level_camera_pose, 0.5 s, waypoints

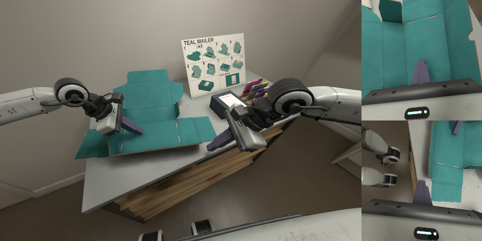R 109 377 232, -44 90 9, -13 -16 98, 0. L -179 402 325, 37 90 23, 20 17 -97, 0. Base. Head -10 46. Camera 420, 0 72 70, 100 0 0
R527594308456590509487484598000 L455600331537590523520517403000 B500500500 E500500

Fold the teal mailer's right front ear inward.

R516595312456588517490477597000 L455603331537590523520516403000 E501500
